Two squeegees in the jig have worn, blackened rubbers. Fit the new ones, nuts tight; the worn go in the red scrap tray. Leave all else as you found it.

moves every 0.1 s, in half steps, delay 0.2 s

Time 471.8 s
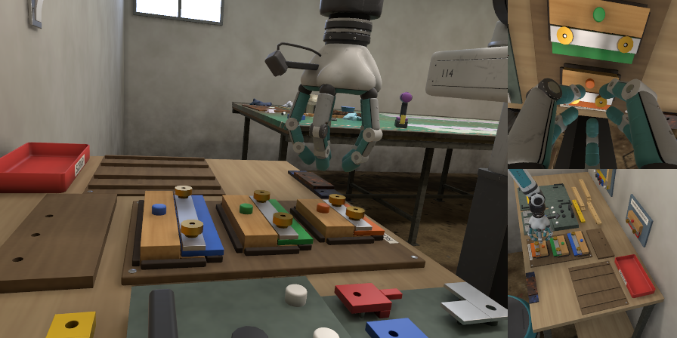C514 R527531374500600500554500584042t500471647i528491646m517523646r483523646l472491646e573380389

B550539501
B549538501
B546536500
B541532500
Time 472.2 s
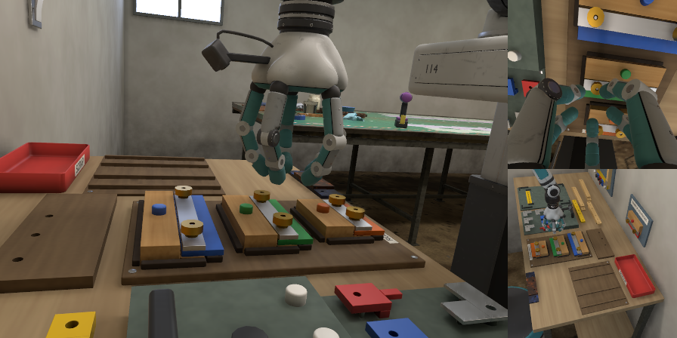C514 R512531355500600500553500585042t500471647i528491646m517523646r483523646l472491646e560380373

B534527500
B527521500
B518515500
B509507500
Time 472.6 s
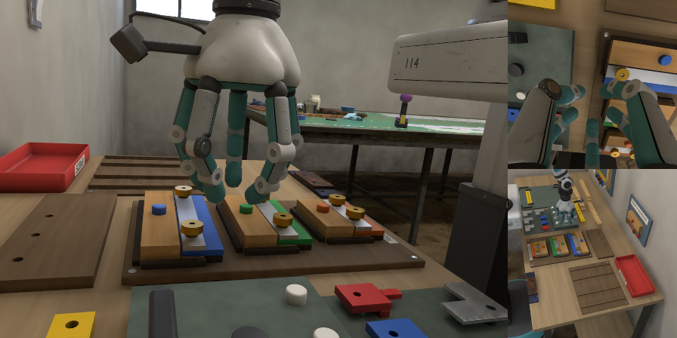C514 R497531337500600500553500585042t500471647i528491646m517523646r483523646l472491646e546380355

hold
hold
hold
hold
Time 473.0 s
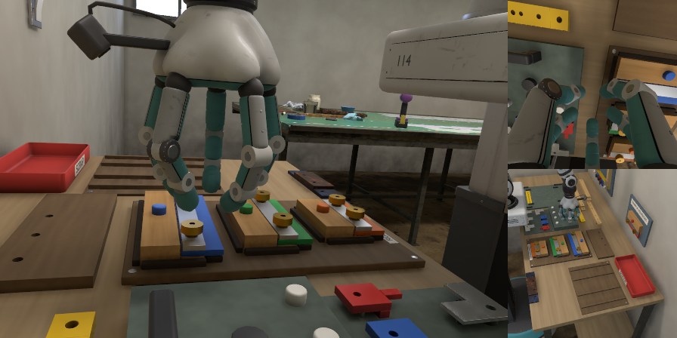C514 R494531332500600500553500585042t500471647i528491646m517523646r483523646l472491646e542380350

hold
Rt500495502i507498503m503505502r497504502l493497503
Rt500478505i530490506m513518505r487518505l475491507
Rt500459505i556482500m526535505r475534505l440480498
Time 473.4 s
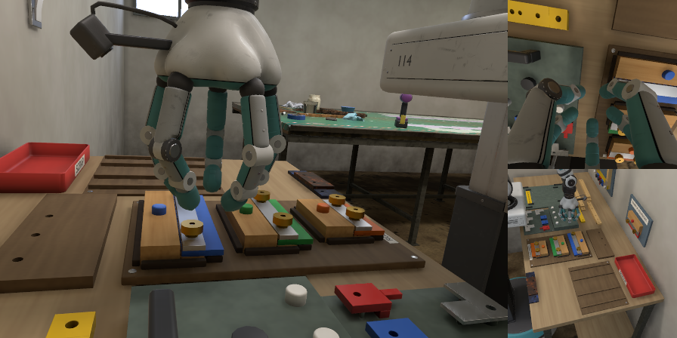C514 R494531332500600500553500585042t500471647i528491646m517523646r483523646l472491646e542380350

Rt500450499i573476482m530542500r472539500l433478488
Rt500463495i556482478m525534495r476534495l448483483
Rt500478494i532490481m514519494
Ri514496489l487496491
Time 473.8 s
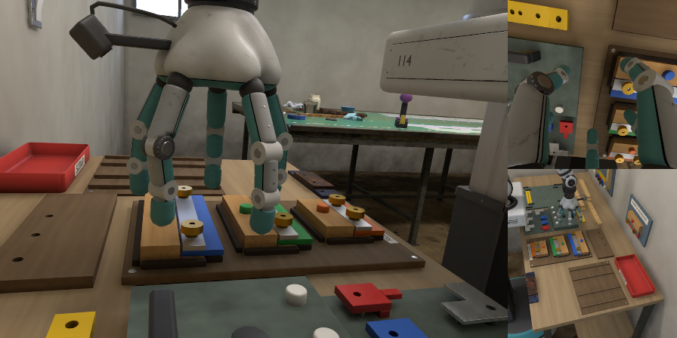C514 R494531332500600500553500585132t500425651i590470645m544560652r458558652l412471646e542380350

Rr497503498l489497492
Rl491497493
R501498504t500501500m499500500
R499500515500494500500t500509500m497497500r502497500
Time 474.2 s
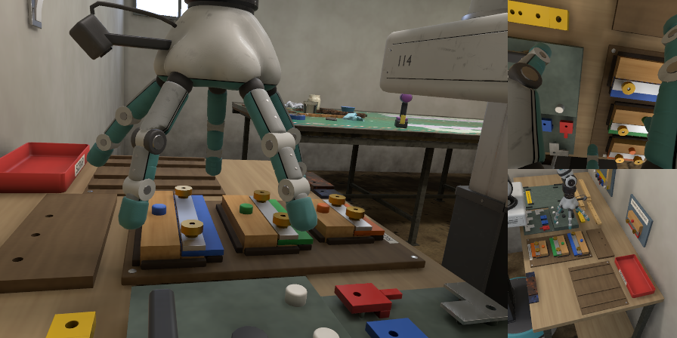C514 R494531332500600500553500585158t500411647i611464630m553572647r448573647l393465634e542380350

R497502530500484500500t500512500m495494500r504494500
R496502544500476500500t500511500m495492500r506492500
R497502556500472500500t500508500m494491500r506492500
R497504566500466500500t500506500m494491500r506492500
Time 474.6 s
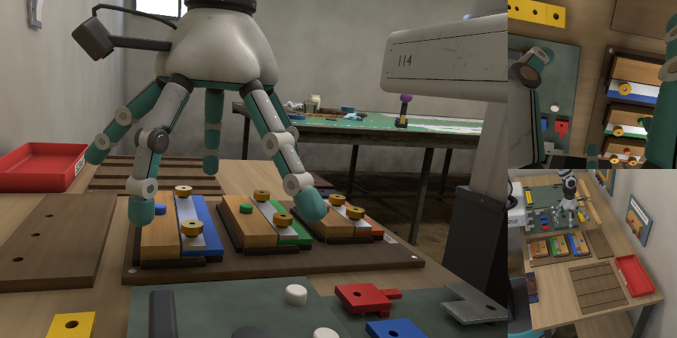C514 R493531336500600500547500588149t500420647i612464629m549568647r450568647l387463629e541380352

R497506575500460500500t500505500m494491500r507491500
R500506578500456502500t500504500m494491500r507491500
R502504580500456502500t500505500m493491500r507491500
R507504581500456500500t500506500m493491500r506491500
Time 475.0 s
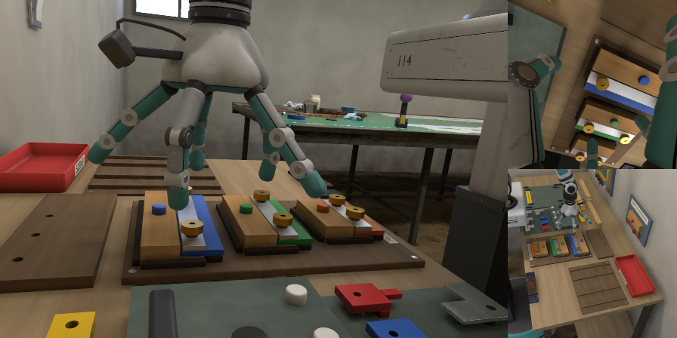C514 R492532348501600500525500597129t500428647i612464629m542558647r457559647l387463629e540380357

R509504580500456500500t500507500m493491500r506491500
R513504579500456500500t500508500m493491500r507491500
R516504578502456500500t500508500m493491500r507491500
R518506578502456501500t500508500m493490500r507490500
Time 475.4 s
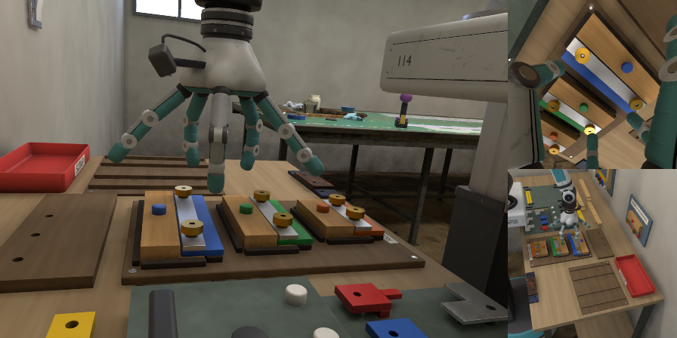C514 R493534367500600499488501599104t500436647i612464629m534546647r466547647l387463629e539380366

R520504577502456501500t500508500m493490495r507490496
R524504576502456500500t500509500m496494498r506491494
R526504576502454500500t500510500m498497497r503497498
R530504575500454500500t500511498m499498497r502498497
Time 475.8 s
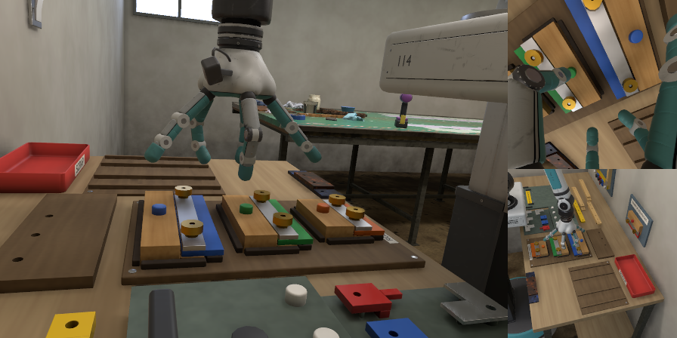C514 R497535382500600499461500592082t500445647i612464629m526536646r473537646l387463629e540380372

R532504573500456500500t500511494
R534504572502456500500t500502499i499500501m498497498r502496497
R535504572502456500500i500499500m500500499r500500499
R539504569502456500500t500501499
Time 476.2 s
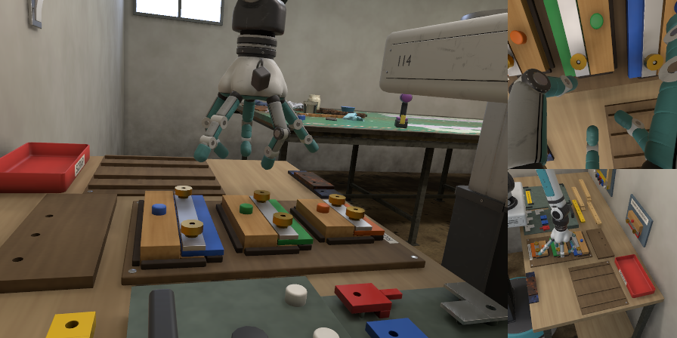C514 R504536400500600499429501571063t500459643i612464629m523532641r477532641l387463629e542381382

R543504568502456500500t500505498i499500501m499498500r501499500
R544504566502456500500t500509497i496502504m497496499r503496499l503501503
R546506563502456500500t500501498i501500500m500501500r499500500l500500499
R548506563502454500500t500499500i501500499m500500499r500499500l500500499
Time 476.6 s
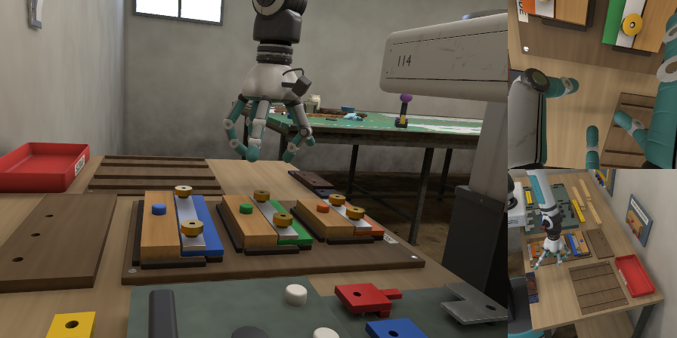C514 R511537414500600499412500548063t500460643i612463629m523531641r478531640l387463629e544382388

R550504562500454500500t500496500i502499498m502503501r498503501l498499498
R553504557500456500500t500499499m501501500l496499496
R554506553502458500500l496499496
R550506548502462500500
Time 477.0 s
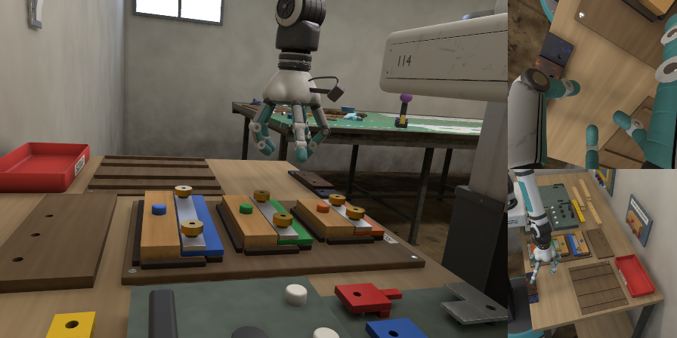C514 R523538429499600499401500512061t500461642i612463630m522531641r478530641l390464632e550383398

R545506541502466500500
R536508531501472498500l498499498
R530510522501478498500
R520516514500486500500l497499497
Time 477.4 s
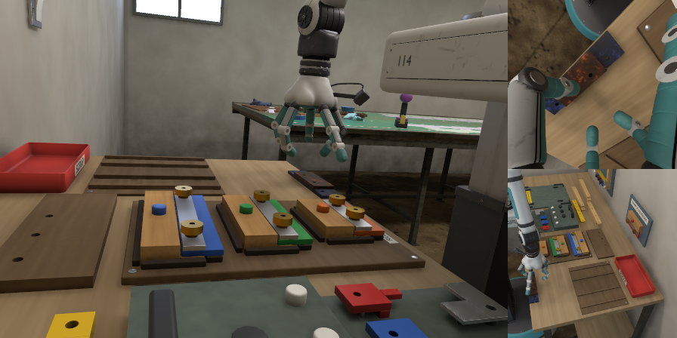C514 R533540439499600500401499484062t500461641i612463629m523531641r477532641l390464631e554385403

R510524506
R502520501
hold
hold
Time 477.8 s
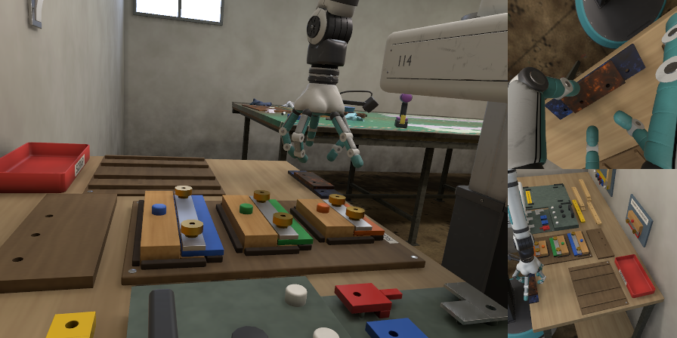C514 R537544441500600499403499476062t500461641i612463629m523531641r477532641l389464631e554388408

hold
hold
hold
R501500496
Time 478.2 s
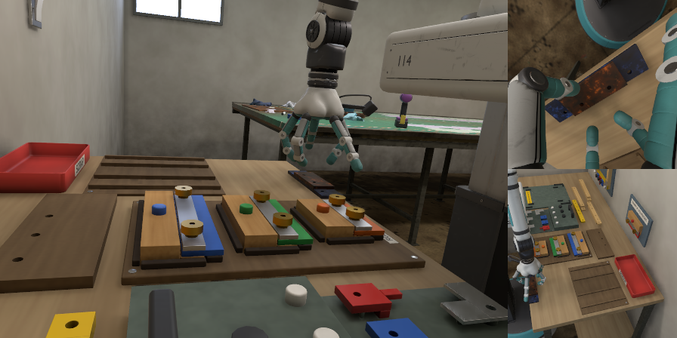C514 R537545441500600499403500476062t500461641i612463629m523531641r477532641l389464631e554388408

hold
hold
hold
R500514498
R500530498502500500500
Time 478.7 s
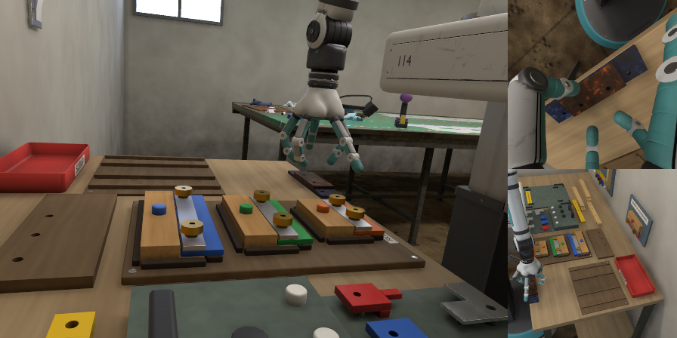C514 R537545441500600499403500476062t500461641i612463629m523531641r477532641l389464631e554388408

R502538500
R502536500
R501532498
R500528498t500502498m499499498r501498498l498500498
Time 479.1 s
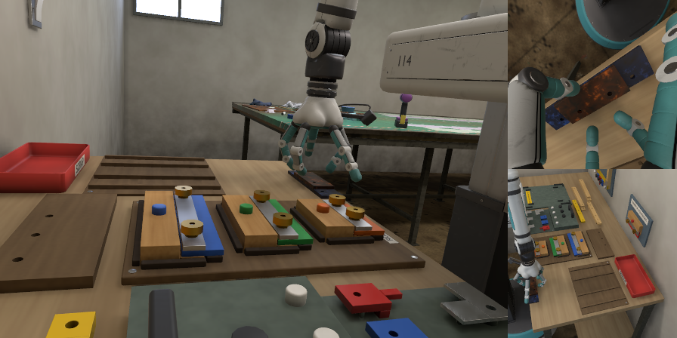C514 R537551441500600500403500476062t500461641i612463629m523531641r477532641l389464631e551393414

R500518500t500506494m497496494r503496494
R500510500t500509492m495493492r505493492
R501506498t500510494m494492494r506492494
R501506498t500506499m496495498r504495498
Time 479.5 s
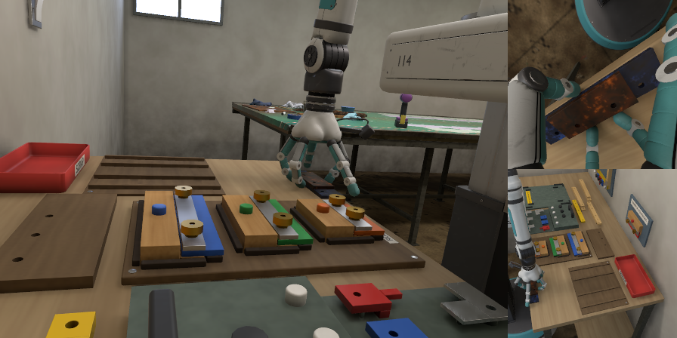C514 R537557441500600500403500476054t500465637i612463629m521528637r479529637l390464631e549396417

Rt500498504i499501501m500500501r500500501l498499498
R500502498t500499503i495502504m500499500r500499500l501500500
R500504498t500502501i494502505m499497499r501498499l504501504
Rt500504499i494502505l506502505
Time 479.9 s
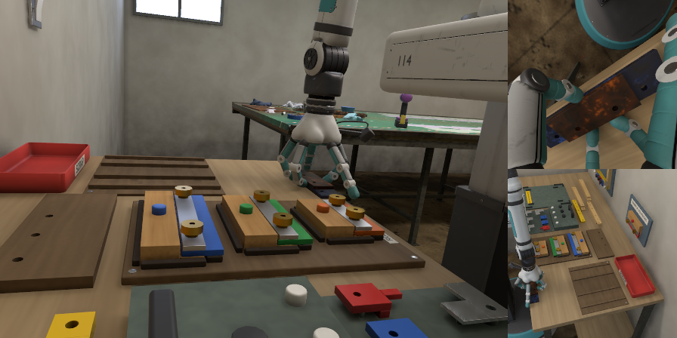C514 R537557441500600500403500476048t500468636i612463629m518526634r482526635l390465632e549396418

Rt500506495i494502505m498496497r502496497l506502504
Rt500508492i494502505m497495497r503495497l505501504
R500492498i494502504l506502504
R500484498i494502504r502495498l506502504
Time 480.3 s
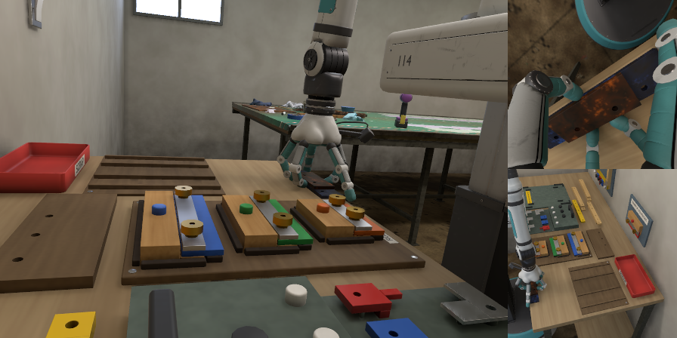C514 R537558441500600500403500476047t500467637i606466635m518525634r482525634l396467637e549397418

R500470498t500506496i494502504l504502503
R502458500i494502504m498494497l504502503
R500444500
R500438498i494502504l502501502
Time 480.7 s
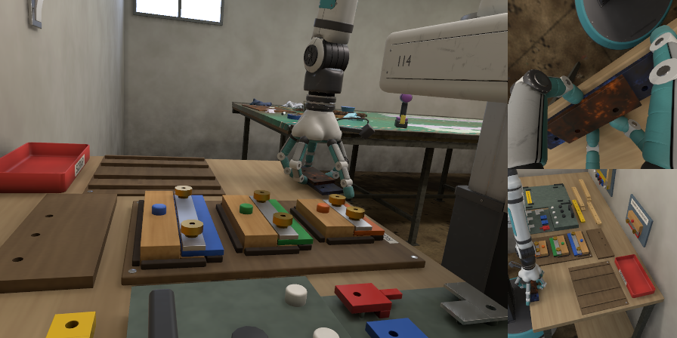C514 R537555441500600500403500476046t500469633i601467638m517525633r483525634l401467640e550394416

R500438498
R502444500i494503504r501494497l500501500
R502464500
hold
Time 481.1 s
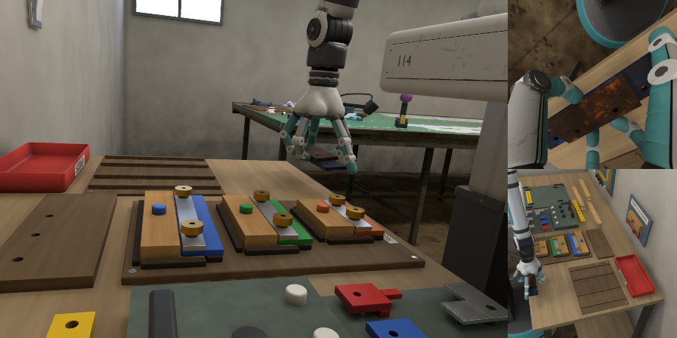C514 R537541441500600501403500476046t500469633i600467639m517525633r483525634l401467640e556384403

hold
hold
hold
hold
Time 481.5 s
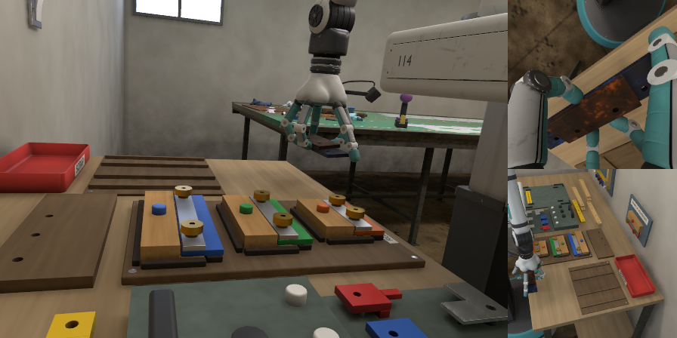C514 R537538441500600500403500476046t500469633i600467639m517525633r482525634l401467640e557383402

R477496491
R452492480i494503504m499493497r501493497
R432488473
R418486468
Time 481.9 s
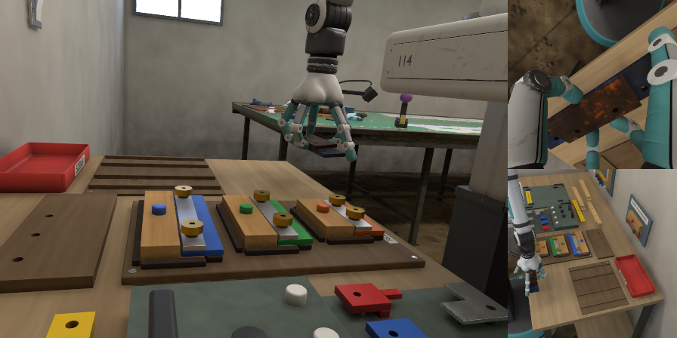C514 R534538440500600500403500476046t500469633i600467639m517525633r482525634l401467640e556383402

R407486462
R402486459
R400488460
R400488460
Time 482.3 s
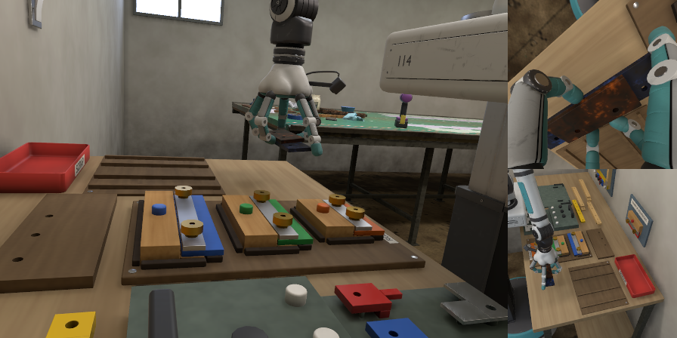C514 R513535432501600501403501476046t500469633i600467639m517525633r482525634l401467640e547383395

R400490460
R400492460
R400492460
R401492462
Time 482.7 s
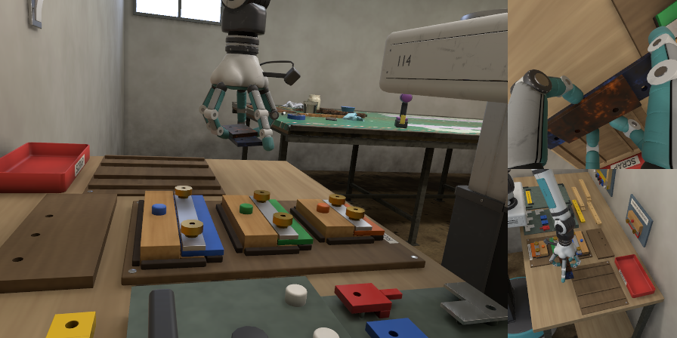C514 R491533423501600501403501476046t500469633i600467639m517525633r482525634l401467640e537386390

R401494462m500493497r500493497
R402496459
R402496459
R401496462
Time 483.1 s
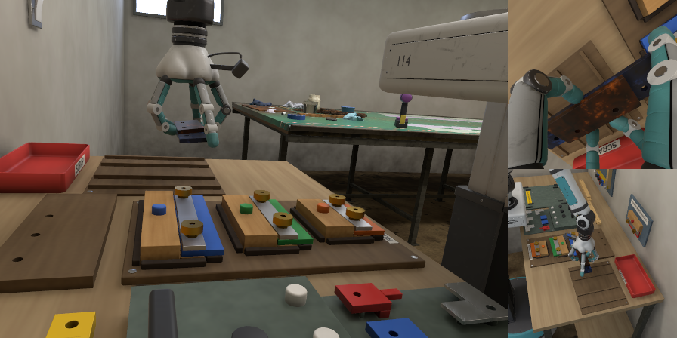C514 R469532415501600501403501476046t500469633i600467639m518525633r482525634l401467640e527391387

R401498462
R403498461
R402500459
R403502461
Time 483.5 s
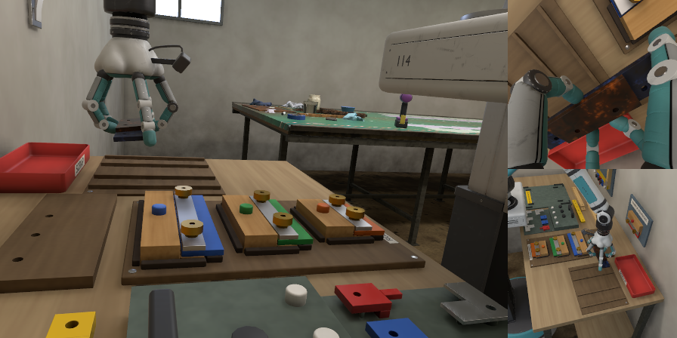C514 R449532407501600500403501476046t500469633i600467639m518525633r482525634l401467640e519396384

R405502463
R412502465
R425502468
R443502476m501493497r499493497
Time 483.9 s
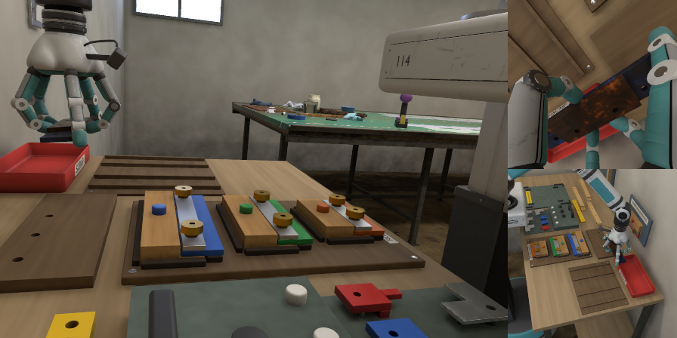C514 R426533398501600500403501476046t500469633i600467639m518525633r482525634l401467640e505410379

R468500487
hold
hold
hold
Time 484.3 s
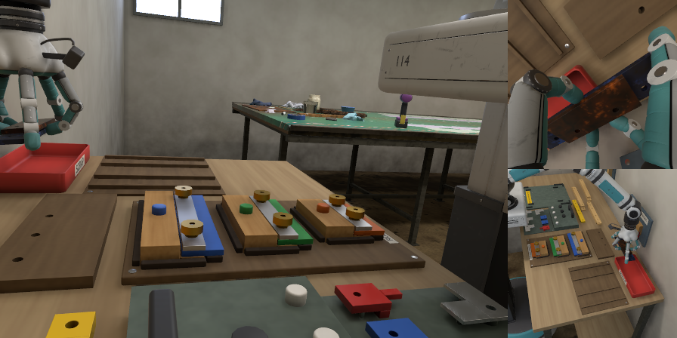C514 R417534395501600500403501476046t500469633i600467639m518525633r482525634l401467640e501416378

hold
hold
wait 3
R495504522
R487510542
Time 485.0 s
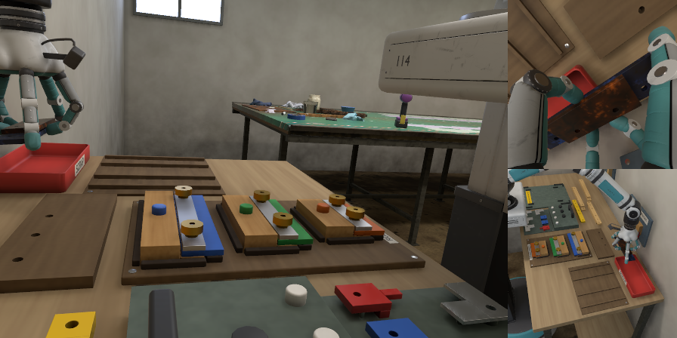C514 R417534395500600500403500476046t500469633i600467639m518525633r482525634l401467640e501415378

R480518562
R472522574
R470524581
R470524581
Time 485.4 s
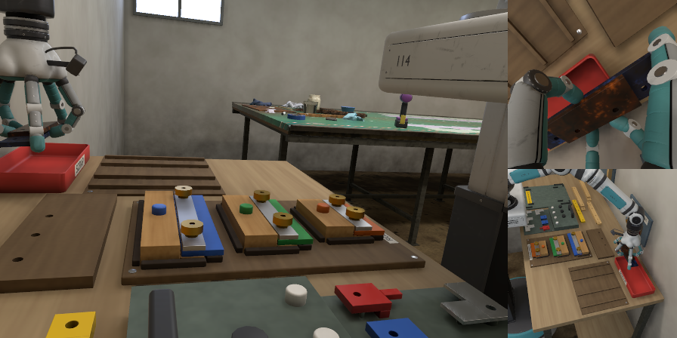C514 R413538407500600500403500476046t500469633i600467639m518525633r482525634l401467640e498424384

R475524570
R482524556
R487526534
R495528515
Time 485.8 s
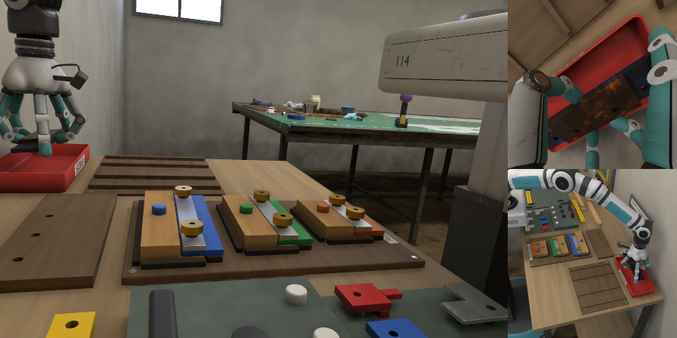C514 R407543421501600500403500476046t500469633i600467639m518525633r482525634l401467640e496436390

R499530504
R500526500
R504524499
R503516497
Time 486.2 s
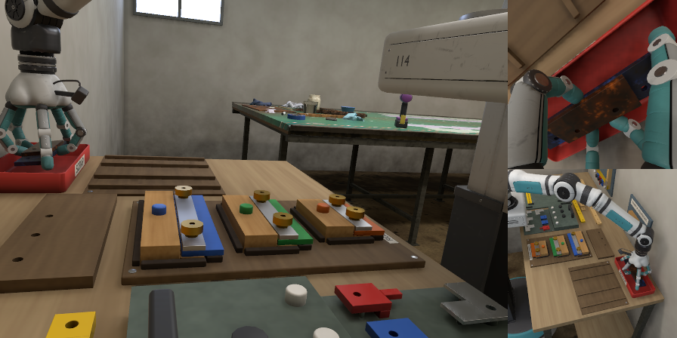C514 R406550425500600500403500476046t500469633i600467639m518525633r482525634l401467640e494446393

R501508498
R501500498
hold
hold
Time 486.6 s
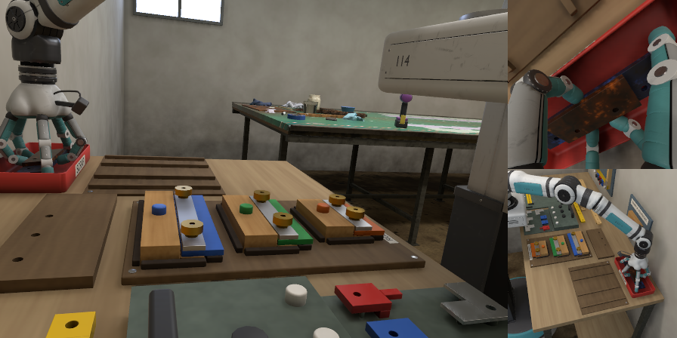C514 R406553425500600500403500476046t500469633i600467639m518525633r482525634l401467640e494449393

R502496500
hold
Rt500503499i497501502m500496499r500496499l498500499
Rt500501500i500500501m500499500r500499500l499500500
Rt500499501i500501500m500501500r500501500
Rt500499501i499500500m501501500r499501500l501500501
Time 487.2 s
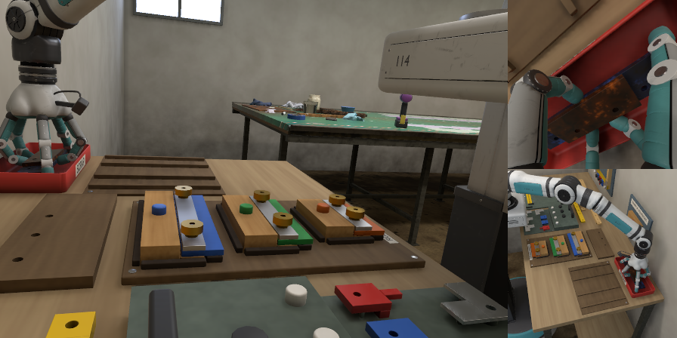C514 R406553425500600500403500476047t500468634i601466639m518525634r482525634l400467640e494449393

Rt500499501l498500499
Rt500498502m501501499r499501499l501500500
Rt500495505i501500499m503504504r497504504l500501500
Rt500492506i507498495m504505506r496505506l494498495
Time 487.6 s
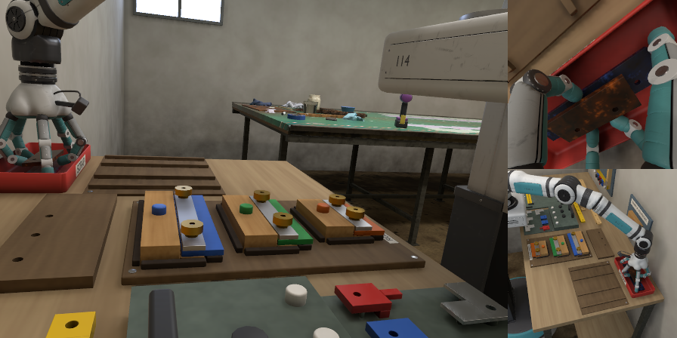C514 R406553425500600500403500476049t500467635i600467639m519526634r481526634l400467640e494449393

Rt500495503i510498493l490497493
Rt500498499i510498493l491498494
Rt500500497i507498495m502503502r499503502l488497490
Rt500499498l492498493
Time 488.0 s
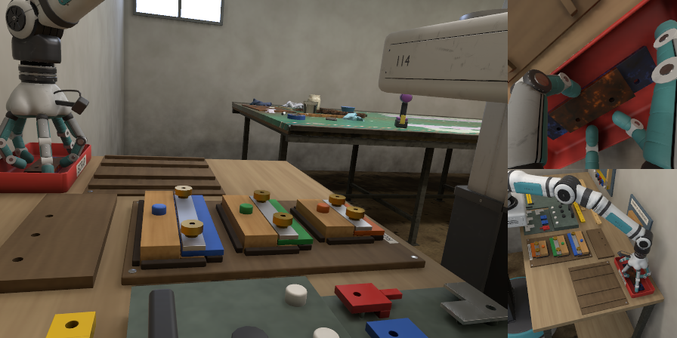C514 R406553425500600500403500476057t500463639i607465634m522529639r478529639l398466638e494448393

Rt500499500i502499498m501502501r499502501l494498495
Rt500499503l496499497
Rt500500502m500501500r500500499l498499498
R502494500m499500499
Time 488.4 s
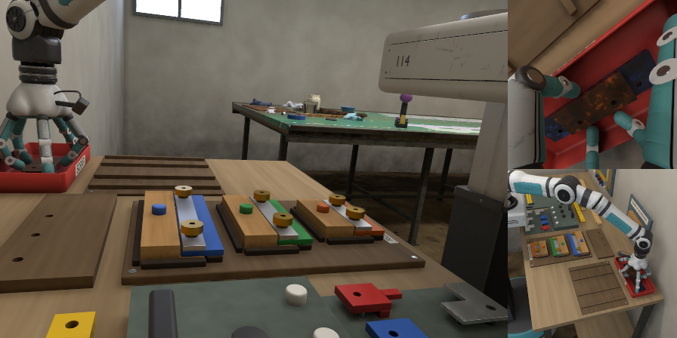C514 R406553425500600500403500476061t500462638i611464631m523531640r477531640l389464631e494449393

R502492500l499500499
R502492500
R504490499l497499497
R504486499
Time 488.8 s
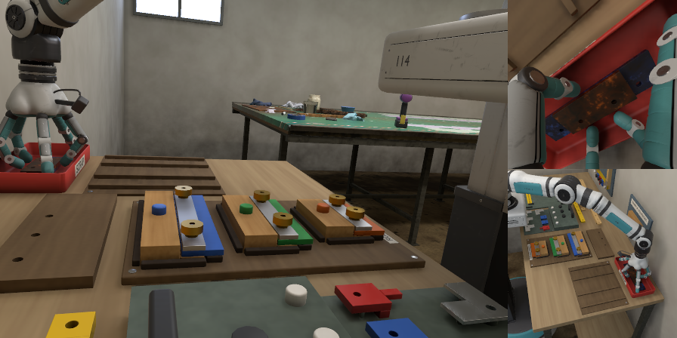C514 R406552425500600500403500476061t500462639i611464630m522531639r478531639l389464631e494448393

R502480500
R502476500
R503466497
R503456497
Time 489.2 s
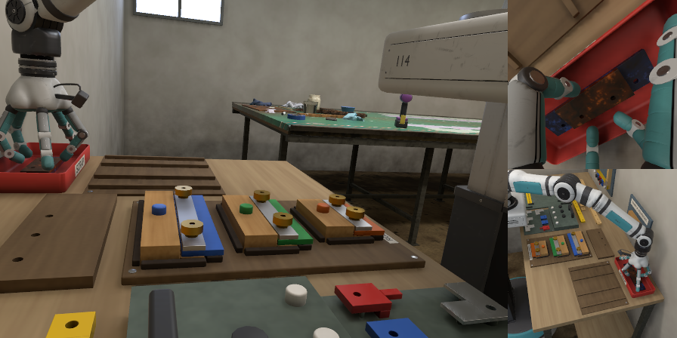C514 R406550425500600500403500476060t500462639i611464630m522531639r478531639l388464630e494446393

R509446496t500496504m502502504r498502504
R520440491t500493507m504505507r496505507
R537442481t500490506m506507506r495507506
R553452471t500490504m506508504r494508504
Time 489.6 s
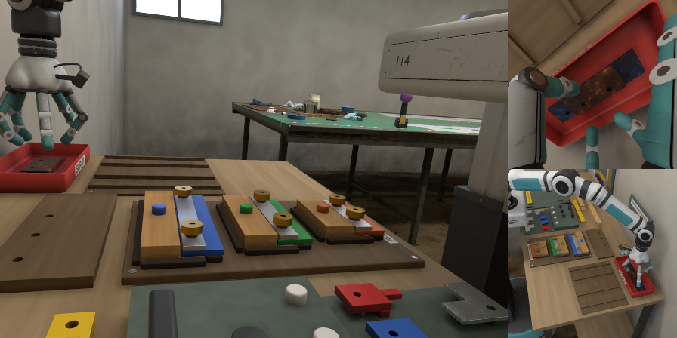C514 R407540424500600500403500476064t500460642i611464630m523533641r476533642l388464630e495439392

R569462463t500489501m506509501r494509501
R584470454t500489500m507509500r493509500
R591474450t500489500m507510500r493510500
R595480449t500489500m507510500r493510500
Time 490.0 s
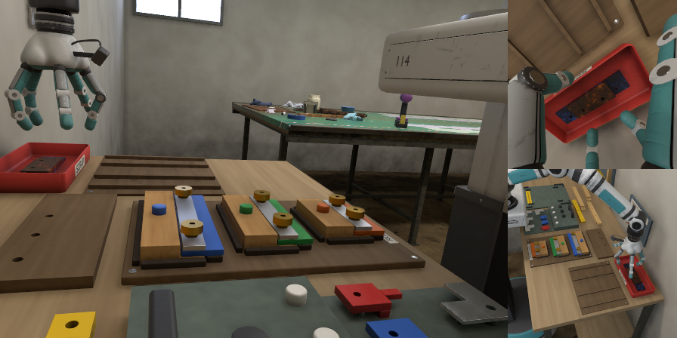C514 R419531418500600500403500476089t500447647i611464630m530542647r470542647l388464630e502420389

R595482449t500489500m507510500r493510500
R594482447t500489500m507509500r493509500
R591482450t500489500m507509500r493509500
R582484456t500489500m507509500r493509500
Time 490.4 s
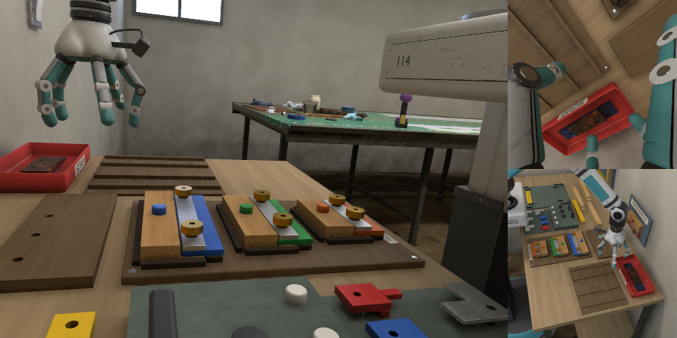C514 R441526405499600501403499476120t500432647i611464630m540555647r460555647l388464630e517398382

R569486463t500489500m507510500r493510500
R553490471t500490500m507510500r493510500
R533494482t500490500m507509500r493509500
R515496494t500493500
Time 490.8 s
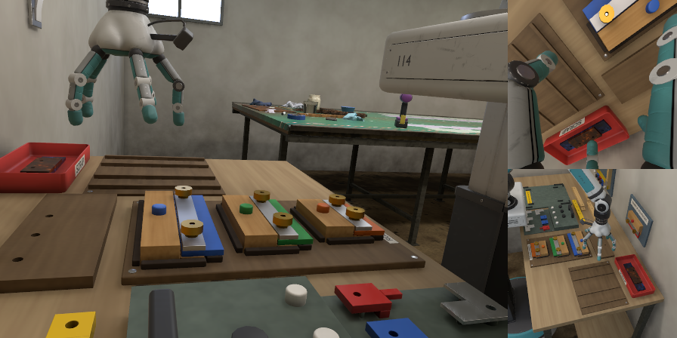C514 R455524397499600501403500476146t500419647i611464630m547565647r452565647l388464630e524390378

hold
R502498501
hold
hold
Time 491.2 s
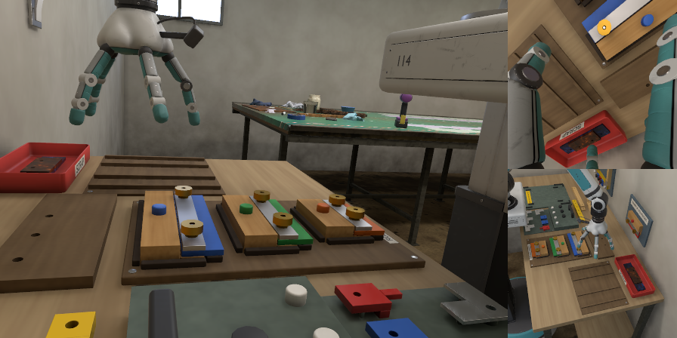C514 R458523396500600500403500476158t500410647i611464630m553573647r447573647l388464630e527388377

hold
hold
hold
hold
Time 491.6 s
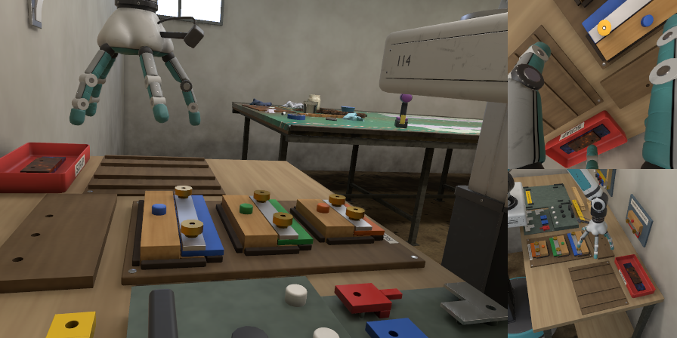C514 R458523396500600500403500476158t500410647i611464630m553573647r447573647l388464630e527388377

hold
hold
hold
hold
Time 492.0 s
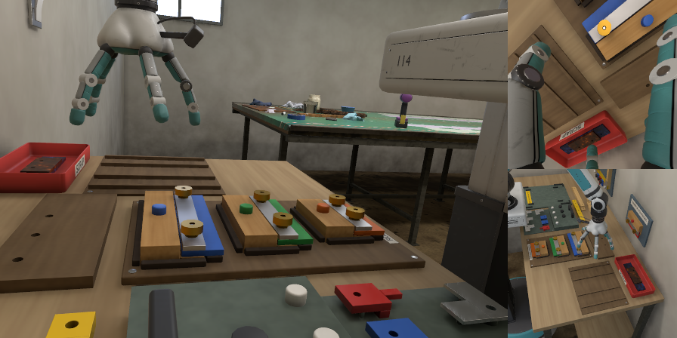C514 R458523396500600500403500476158t500410647i611464630m553573647r447573647l388464630e527388377

done
